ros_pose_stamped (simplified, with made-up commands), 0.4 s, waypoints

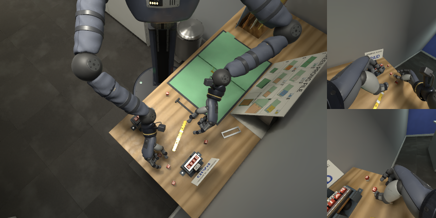R 656 -23 61, 44 57 -70, 80 -60 0, 22, tips 15 21 124, 15 73 126, 6 43 74, -10 41 65, -22 39 59. L 532 109 186, 30 -72 -62, -92 -39 0, 22, tips 15 -21 124, 15 -73 126, 6 -43 74, -10 -40 66, -21 -39 60. Base. Camera 755 -15 981, -36 1 -93, 3 100 -1
right_pose: {position: {x: 0.6562, y: -0.0228, z: 0.0607}, orientation: {x: -0.825, y: -0.410, z: -0.349, w: 0.171}}
right_gripper: {position: 0.0216}
right_thumb: {thumb_x: 0.0151, thumb_y: 0.0214, thumb_z: 0.1244}
right_index: {index_x: 0.0149, index_y: 0.0726, index_z: 0.1256}
right_middle: {middle_x: 0.0061, middle_y: 0.0433, middle_z: 0.0740}
right_ring: {ring_x: -0.0098, ring_y: 0.0407, ring_z: 0.0655}
right_little: {little_x: -0.0216, little_y: 0.0394, little_z: 0.0593}
left_pose: {position: {x: 0.5321, y: 0.1090, z: 0.1857}, orientation: {x: 0.749, y: -0.499, z: 0.363, w: 0.242}}
left_gripper: {position: 0.0217}
left_thumb: {thumb_x: 0.0150, thumb_y: -0.0215, thumb_z: 0.1243}
left_index: {index_x: 0.0152, index_y: -0.0731, index_z: 0.1259}
left_middle: {middle_x: 0.0063, middle_y: -0.0432, middle_z: 0.0741}
left_ring: {ring_x: -0.0097, ring_y: -0.0404, ring_z: 0.0658}
left_little: {little_x: -0.0215, little_y: -0.0388, little_z: 0.0598}
base: {forward: 0.0000, left: 0.0000, turn_left: 0.000}

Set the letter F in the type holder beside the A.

right_pose: {position: {x: 0.6577, y: -0.0213, z: 0.0556}, orientation: {x: -0.823, y: -0.413, z: -0.349, w: 0.175}}
right_gripper: {position: 0.0215}
right_thumb: {thumb_x: 0.0153, thumb_y: 0.0214, thumb_z: 0.1244}
right_index: {index_x: 0.0155, index_y: 0.0721, index_z: 0.1256}
right_middle: {middle_x: 0.0058, middle_y: 0.0437, middle_z: 0.0738}
right_ring: {ring_x: -0.0098, ring_y: 0.0408, ring_z: 0.0654}
right_little: {little_x: -0.0207, little_y: 0.0387, little_z: 0.0594}
left_pose: {position: {x: 0.5315, y: 0.1089, z: 0.1860}, orientation: {x: 0.749, y: -0.499, z: 0.363, w: 0.242}}
left_gripper: {position: 0.0219}
left_thumb: {thumb_x: 0.0151, thumb_y: -0.0207, thumb_z: 0.1243}
left_index: {index_x: 0.0151, index_y: -0.0728, index_z: 0.1258}
left_middle: {middle_x: 0.0062, middle_y: -0.0433, middle_z: 0.0738}
left_ring: {ring_x: -0.0098, ring_y: -0.0405, ring_z: 0.0654}
left_little: {little_x: -0.0213, little_y: -0.0388, little_z: 0.0598}
base: {forward: -0.0001, left: 0.0000, turn_left: 0.000}
